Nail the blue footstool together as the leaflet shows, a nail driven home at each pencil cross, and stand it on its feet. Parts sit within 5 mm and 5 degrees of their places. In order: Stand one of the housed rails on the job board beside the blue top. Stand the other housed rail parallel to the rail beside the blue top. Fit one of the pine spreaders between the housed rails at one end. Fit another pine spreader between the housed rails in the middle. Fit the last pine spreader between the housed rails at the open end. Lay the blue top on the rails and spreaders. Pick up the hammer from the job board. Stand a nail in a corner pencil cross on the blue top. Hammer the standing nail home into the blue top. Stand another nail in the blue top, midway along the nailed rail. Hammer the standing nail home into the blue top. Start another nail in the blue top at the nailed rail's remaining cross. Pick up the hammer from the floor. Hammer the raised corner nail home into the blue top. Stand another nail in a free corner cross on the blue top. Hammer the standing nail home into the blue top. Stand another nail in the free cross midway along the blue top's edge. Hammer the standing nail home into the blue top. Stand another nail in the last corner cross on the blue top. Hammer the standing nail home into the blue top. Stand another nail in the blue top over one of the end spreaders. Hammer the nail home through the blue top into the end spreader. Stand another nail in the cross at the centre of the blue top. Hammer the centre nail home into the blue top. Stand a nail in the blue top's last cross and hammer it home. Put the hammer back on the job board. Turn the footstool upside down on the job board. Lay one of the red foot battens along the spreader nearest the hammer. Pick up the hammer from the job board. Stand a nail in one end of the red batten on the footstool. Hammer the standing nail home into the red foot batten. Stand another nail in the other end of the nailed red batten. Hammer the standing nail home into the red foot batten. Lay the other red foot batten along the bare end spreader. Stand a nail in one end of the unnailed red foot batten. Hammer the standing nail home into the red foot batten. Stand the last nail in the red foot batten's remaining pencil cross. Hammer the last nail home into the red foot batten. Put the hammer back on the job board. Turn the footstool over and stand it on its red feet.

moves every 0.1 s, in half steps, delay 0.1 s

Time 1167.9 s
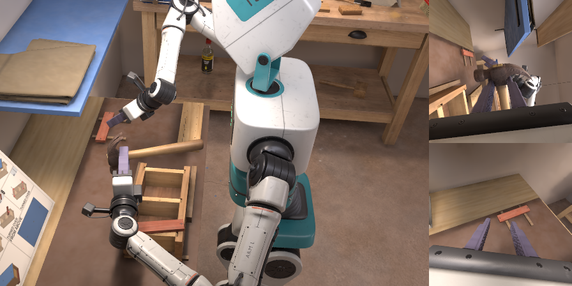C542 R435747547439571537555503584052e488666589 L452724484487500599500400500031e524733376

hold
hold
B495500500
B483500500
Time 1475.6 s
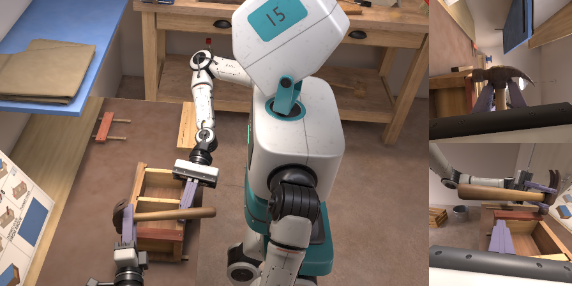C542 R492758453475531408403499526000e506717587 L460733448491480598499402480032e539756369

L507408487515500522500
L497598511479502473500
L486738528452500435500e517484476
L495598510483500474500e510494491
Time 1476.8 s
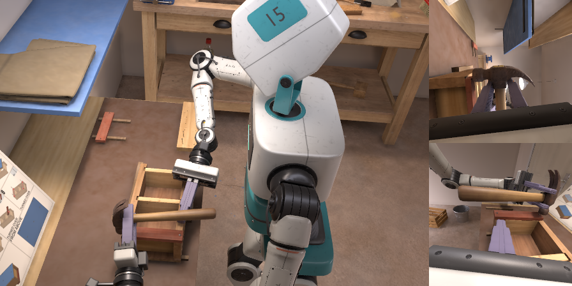C542 R492758453475532408403499526000e506717587 L460733448491480598499402480032e539756369

L508408487517500522500
L495596512481500473500
L484736528451500438500e516484476
L495598510481500474500e507492487
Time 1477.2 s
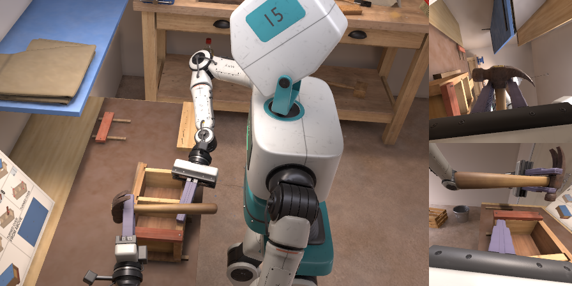C542 R492758453475532408403499526000e506717587 L459743449490488599487402487035e540755368

L507366483525498538500e491506511
L510332478535500545500e485512517
L508406487515500522500e485500507
L495598512479502473500e512492486
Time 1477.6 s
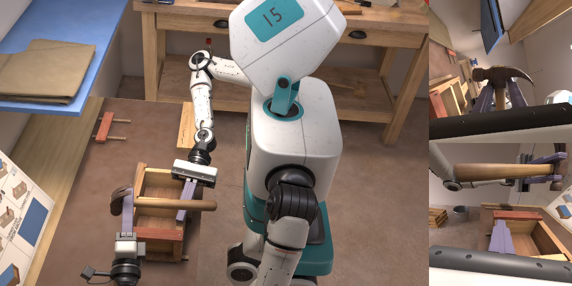C542 R492758454475532408403499526000e506717588 L461722446493473596508404473032e538756370

L483736526451500438500e516484476
L494598508481500474500e510496491
L509366482525498538500e493508513
L510330478535500545500e486512517
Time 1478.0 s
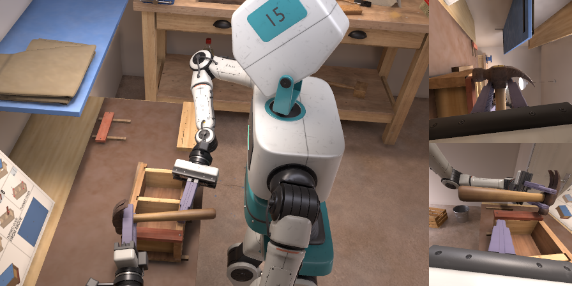C542 R492758453475532408403499526000e506717587 L460733448491480598499402480032e539756369

L507408487
L495600512479500473500
L484738528450500436500
L495598510481500474500e509492489
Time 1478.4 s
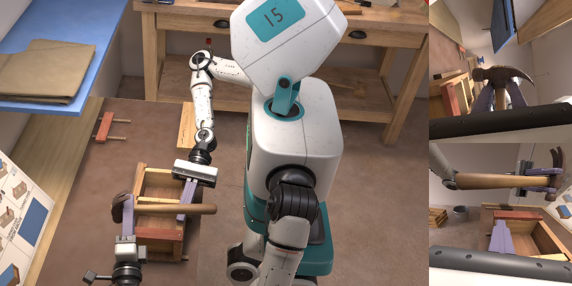C542 R492758453475532408403499526000e506717587 L459743449490488599487402487034e539755368

L509364482527498538500e490504509
L512330477533502546500
L508408487514502523500
L495598512477502474500
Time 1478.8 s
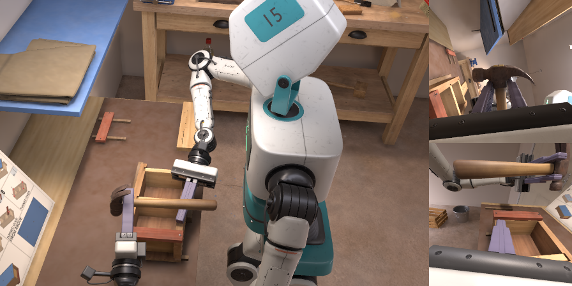C542 R492758454475532408403499526000e506717588 L461722446494472596508404473031e538756370

L483738526450500436500e517482474
L494598508483500474500e511494488
L509370482525498538500e494506508
L514364483510500539500e494488487
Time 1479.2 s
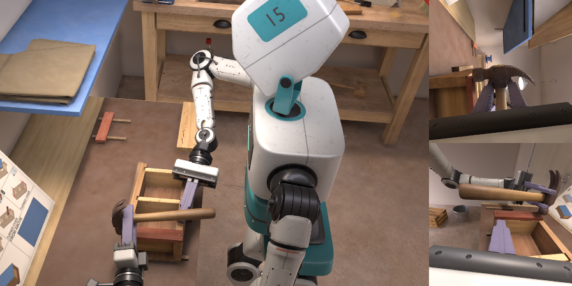C542 R492758453475532408403499526000e506717587 L460734448491480598498402480031e539755368

L515470493465500509500
L511540501458498492500
L502520499482498495500
hold
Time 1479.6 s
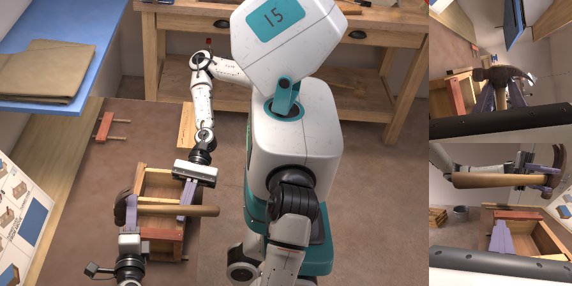C542 R492758453475532408403499526000e506717588 L462732447491500600501400500031e539747360

hold
L497456497529502505500
L494424494552504511500
L496444495538504509500
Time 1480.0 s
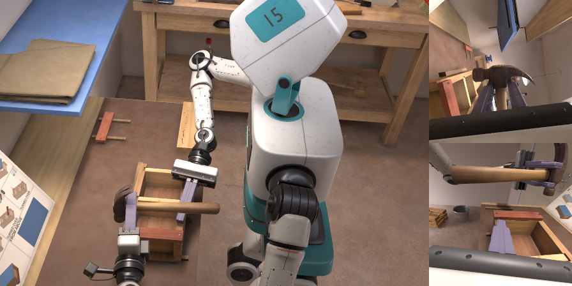C542 R492758453475532408403499526000e506717588 L462724446493480598505402481031e538753366

L496502501510502497500
L489642518473500460500e515488483
L488734527451500438500e513482475
L499550504490500488500e506496494
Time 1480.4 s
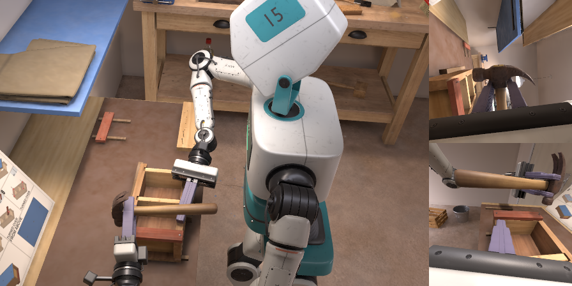C542 R492758453475532408403499526000e506717587 L460743449491490599484402489032e539753366

L509358481525498540500e495508510
L506334479534500542500e488512514
L506446494508500512500e494498500
L493634517472500465500e514488483
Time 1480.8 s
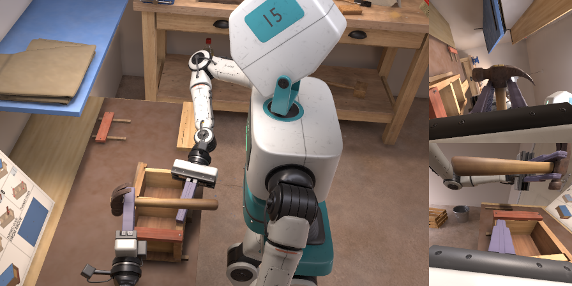C542 R492758454475532408403499526000e506717588 L462723447494476597504403476031e538754368

L485732526453500439500e510484480
L497548503492500488500
L509358481525498540500
L508332479534500542500
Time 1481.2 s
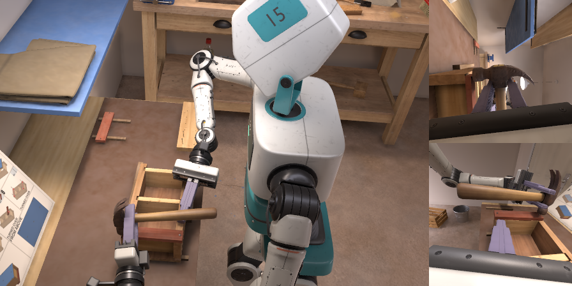C542 R492758453475532408403499526000e506717587 L460731448492481598498402481030e539754367

L508444493508500512500
L493634517474500464500e513486481
L485730526453500439500
L497546503492500488500
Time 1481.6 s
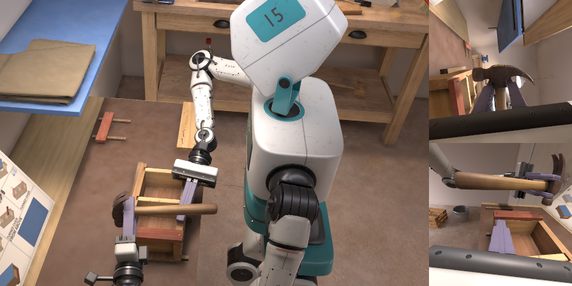C542 R492758453475532408403499526000e506717587 L460743449491491599484402489032e539753366

L509358481528498542500
L505332477537500543500e486512517
L506444492508502512500
L493632517472500465500
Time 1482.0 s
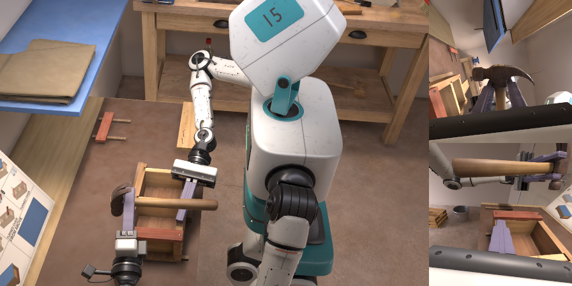C542 R492758454475532408403499526000e506717588 L462723447494477597504403477031e538754367

L485730526453500439500e510486480
L499548503492500488500e505496494
L509358481528498542500e495508510
L506332479537500543500e486512517
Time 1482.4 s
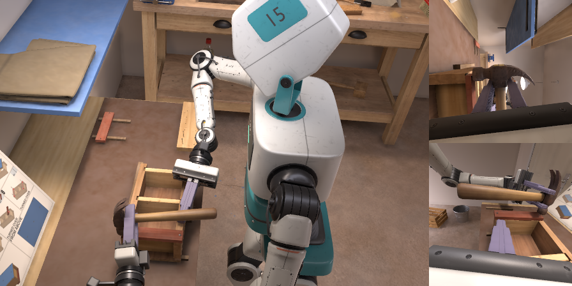C542 R492758453475532408403499526000e506717587 L460731448492481598497402481030e539754367

L506442494508502512500
L493632517472500465500
L485730526453498439500
L499548503492500488500e505498494
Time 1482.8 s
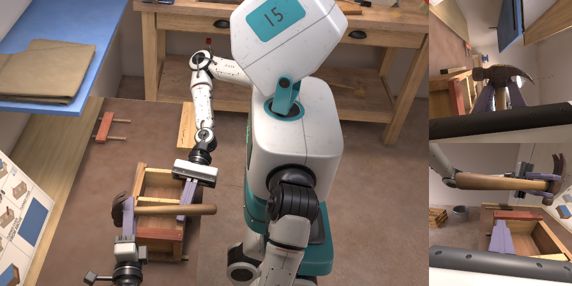C542 R492758453475532408403499526000e506717587 L460743449490490599484402489032e539753366

L509358481527500540500e492506507
L506332479535500544500
L508442493509500514500
L495632516472500465500
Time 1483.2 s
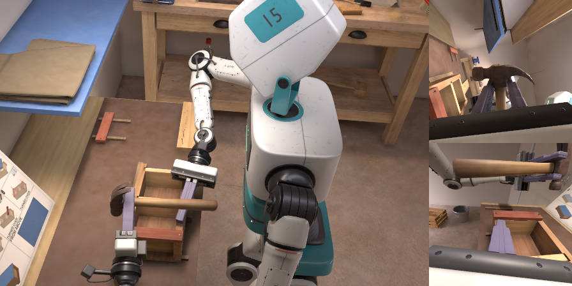C542 R492758454475532408403499526000e506717588 L462723447493477597504403477031e538754367

L484732524453500439500e509484481
L497548503492500488500e503496495
L509358481527498540500e493508511
L506332479537500543500
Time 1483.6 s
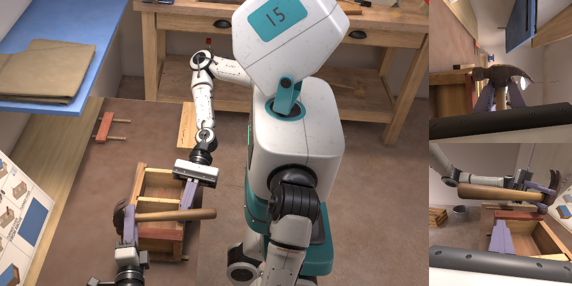C542 R492758453475532408403499526000e506717587 L461731448492481598497402481030e539754367

L506442494509502514500
L493632517472500465500
L485730526453500437500e510482480
L499548503494500487500e505494494
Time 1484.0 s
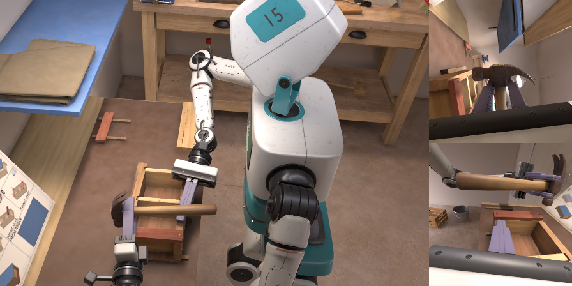C542 R492758453475532408403499526000e506717587 L460743450491491599484402490032e539753366

L508358479528498542500e495508510
L506332479535500544500
L506442494509500514500
L493632517474500464500
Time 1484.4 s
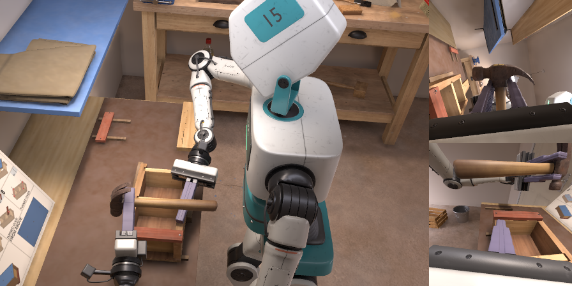C542 R492758454475532408403499526000e506717588 L462723447493477597504403477031e538754367

L485730526453500439500e509484481
L499546503492500488500e504494492
L510364480523498539500e495504506
L509372482508502537500e491484486
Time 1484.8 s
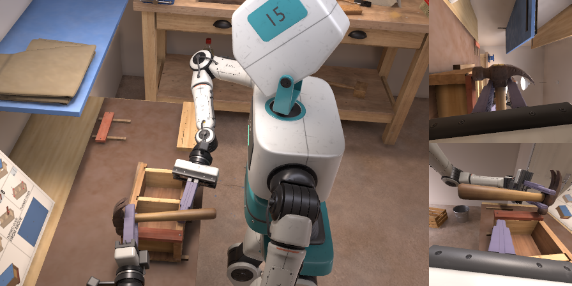C542 R492758453475532408403499526000e506717587 L461732448491483598497402482030e539753366

L511488494467500508500e494448454
L506538500467498496500e502460461
hold
L498498501498500501500
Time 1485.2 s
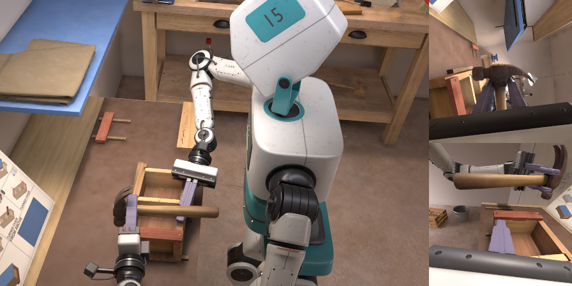C542 R492758453475532408403499526000e506717588 L462732447492500600500400500031e539746359

hold
L506494494500500506500
L538470463498500547500
L569446432493500590500
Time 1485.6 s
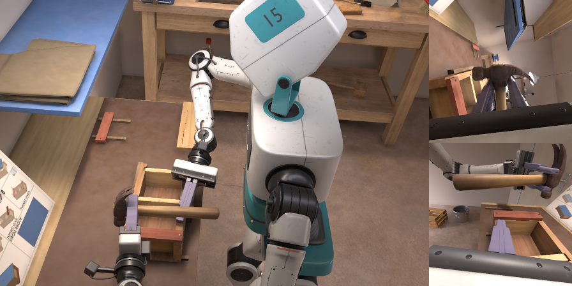C542 R492758453475532408403499526000e506717588 L465729444491499600515401501031e542746358

L571448431491500610500
L556460446490502612500
L542468459491502612500
L535470466492502606500
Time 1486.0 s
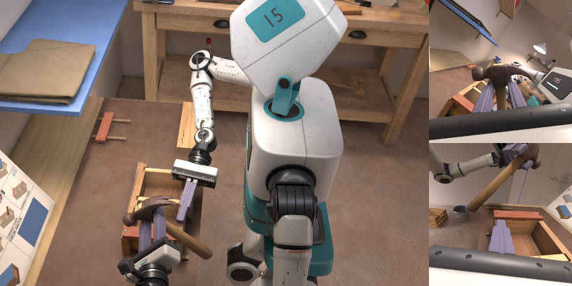C542 R492758453475532408403499526000e506717588 L478720431491500600583445508030e552752362

L521482479496502566500e498520521
L506496494499500523510
hold
hold
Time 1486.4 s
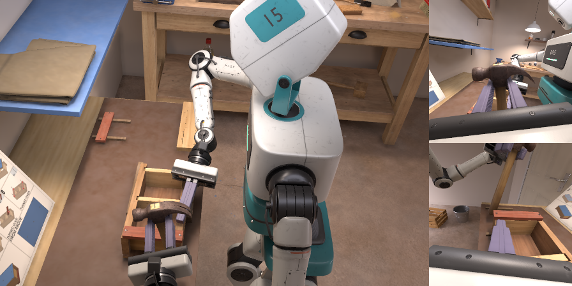C542 R492758453475532408403499526000e506717588 L481718429491500600596472508033e552755365

hold
L499498498500502500460
L500498500
L498498501500500500500
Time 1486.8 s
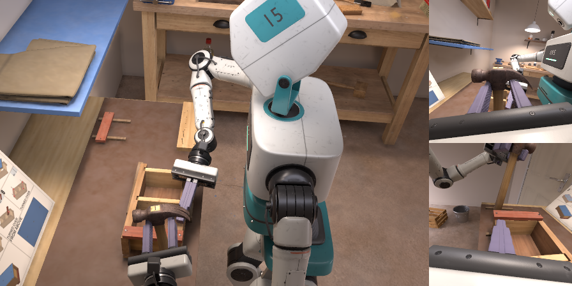C542 R492758453475532408403499526000e506717588 L481718428492500600596472507041e552755365

hold
hold
hold
L497500503501500491500
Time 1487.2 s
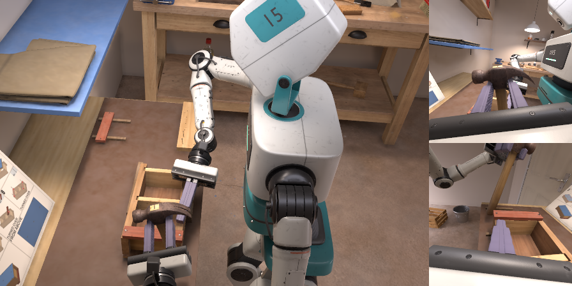C542 R492758453475532408403499526000e506717588 L481718429492500600596472508032e552755365

L484510516504500453500
L469520529508500412500
L458528539510500392500
L450532547510498388500e475460466
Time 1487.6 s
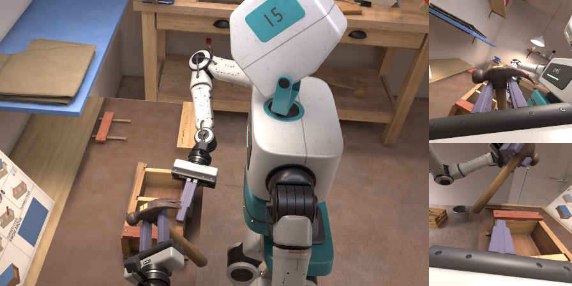C542 R492758453475532408403499526000e506717588 L475722434493500600566425504032e550750360

L434546563508498386500e450468480
L424554570508500394500e430486503
L448536548505500436500
L480512517501498477500
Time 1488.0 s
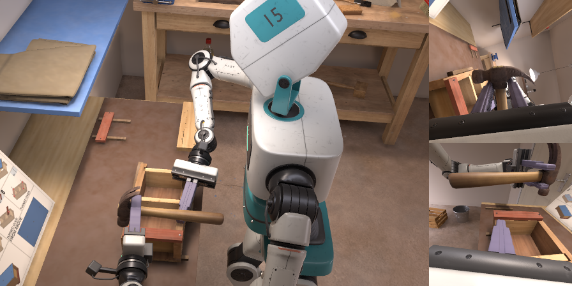C542 R492758453475532408403499526000e506717587 L462731447493499600502400499032e538746359

L498500501
hold
L498492501505500503500
L495456497531502511500
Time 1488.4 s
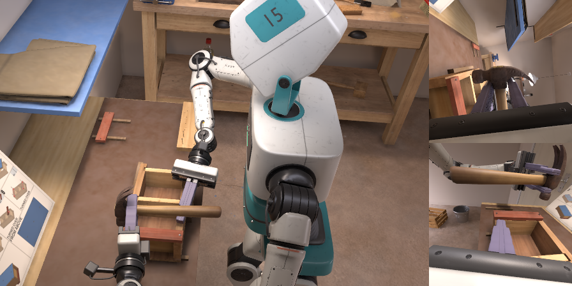C542 R492758453475532408403499526000e506717587 L462731447492498600500400498032e539746359

L493428492554502518500
L494446494542502514500
L496504501512500498500
L490642520471500461500
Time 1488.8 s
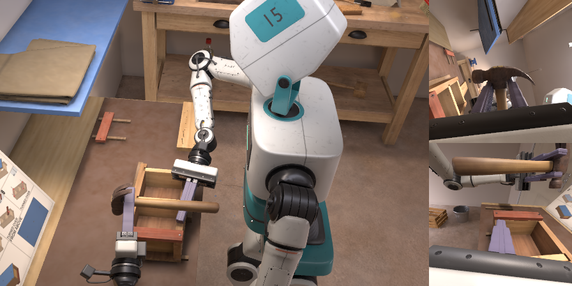C542 R492758453475532408403499526000e506717588 L461723446494472596508404473032e538755369

L486734528451500438500e513482475
L497548503492500488500e504494492
L511358482527500540500e493508511
L509332481535500544500e486512517
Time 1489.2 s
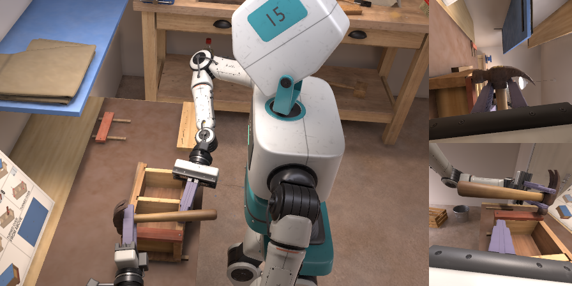C542 R492758453475531408403499526000e506717587 L460731447492477597501403477032e539755368

L506444494509500514500
L493636517471500463500
L483732526453500437500e512486479
L497548503492500488500e504496492
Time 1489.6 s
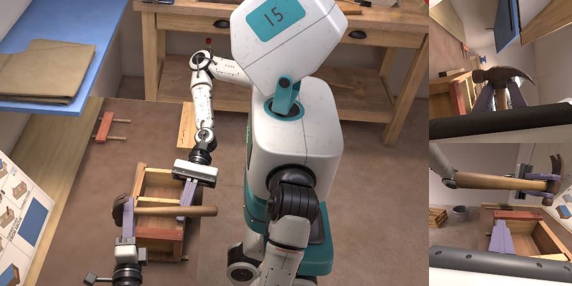C542 R492758453475532408403499526000e506717587 L459743449490487599488402486034e539753367

L511358482528500542500e491508511
L508332479537500543500
L506442492509500514500
L493634517472500465500
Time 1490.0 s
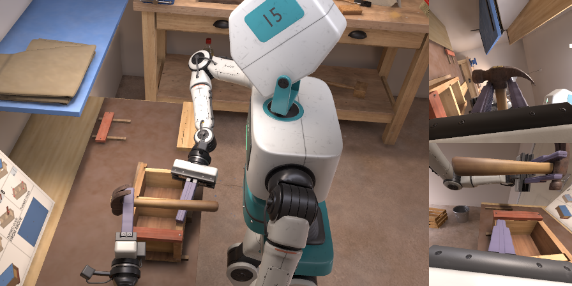C542 R492758454475532408403499526000e506717588 L461723447494473596508404474032e538755368

L485732526453500437500e512484479
L497548505491500486500e505496494
L511358482528498542500e491508511
L507332477537500543500
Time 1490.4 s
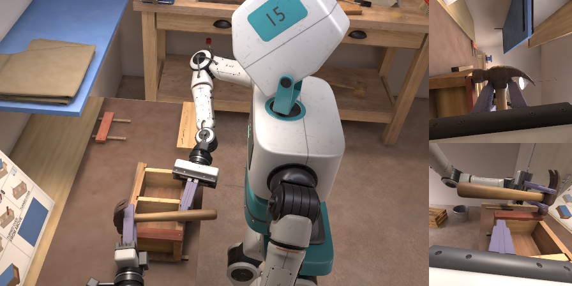C542 R492758453475531408403499526000e506717587 L460731448492478597501403478032e539755368

L506444492508502512500
L493634517472500465500
L485730526453500439500e513486481
L497548503492500488500e505496494
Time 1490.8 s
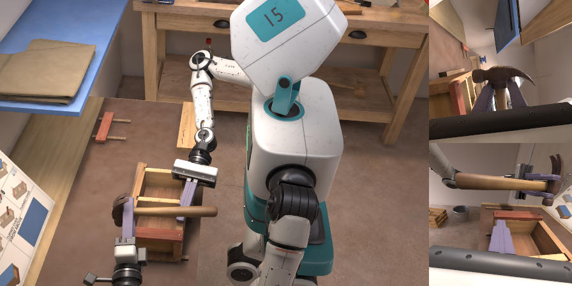C542 R492758453475532408403499526000e506717587 L459743449490487599488402486033e539753366

L509358482528498542500e493508511
L508332479537500543500e486514517
L508442491508502512500
L493634517471500463500
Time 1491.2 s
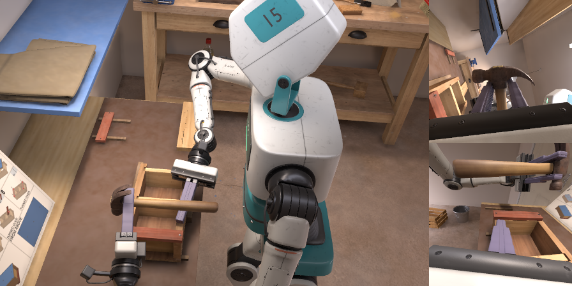C542 R492758454475532408403499526000e506717588 L461723447494473596507404474032e538754368

L483732526453500439500
L497548505492500488500e505498496
L511358482528498542500e492506509
L510332478537500543500
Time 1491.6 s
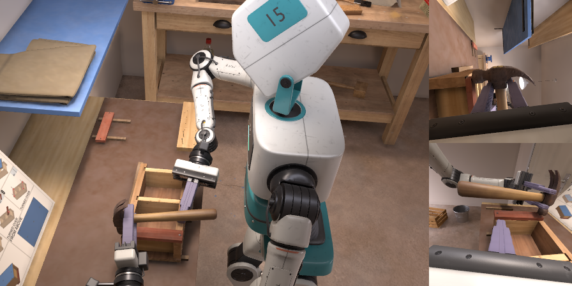C542 R492758453475532408403499526000e506717587 L460731448492478597501403478032e539755368

L508442491508502512500
L493634517471500463500
L483732526453500439500e513484481
L497548503492500488500e505496496
